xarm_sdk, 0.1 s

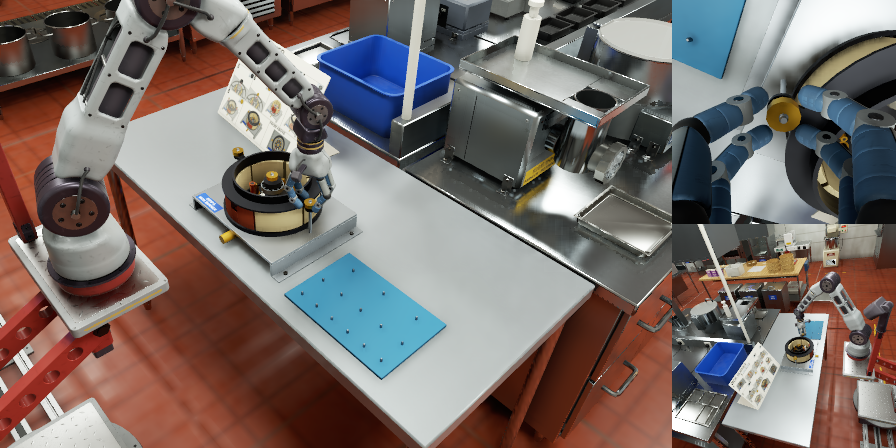R 742 -149 148, 0 1 -100, -48 88 0, 23, tips 18 -19 146, 18 19 147, -18 18 146, -18 -18 147. Base. Camera 31 -988 1012, 52 55 -65, 74 -67 3
arm.set_servo_cartesian([741.6, -149.3, 147.5, 179.7, 0.1, -151.5])
arm.set_gripper_position(154)
arm.move_thumb(18.3, -19.5, 146.4)
arm.move_index(18.4, 19.4, 146.5)
arm.move_middle(-18.4, 17.5, 146.4)
arm.move_ring(-18.4, -18.4, 146.7)
base.move(0.0, 0.0, 0.0)

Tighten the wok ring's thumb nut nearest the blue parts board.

arm.set_servo_cartesian([741.7, -149.2, 147.7, 179.8, 0.1, -151.5])
arm.set_gripper_position(97)
arm.move_thumb(18.3, -15.0, 146.4)
arm.move_index(18.4, 14.4, 146.5)
arm.move_middle(-18.4, 13.1, 146.5)
arm.move_ring(-18.4, -13.4, 146.7)
base.move(0.0, 0.1, 0.0)
